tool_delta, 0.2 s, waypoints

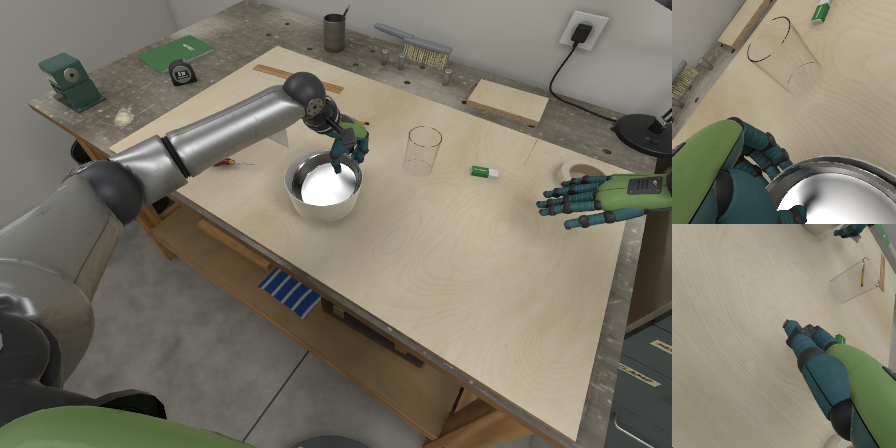R 484 511 380, 19 98 8, -87 12 48, 28, tips 55 104 74, 27 143 97, 5 151 105, -17 145 98, -40 122 85. L 24 526 570, -7 100 1, -80 -5 -60, 29, tips 15 -23 124, 21 -67 125, 4 -67 125, -12 -65 122, -28 -66 109. Camera 1444, 0 79 61, 100 0 0

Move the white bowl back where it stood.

R500500500500500500501t500500500i500500500m500503495r500500500l500500500 L500500501500500500499t499498500i500499500m500500500r500497500l501496500
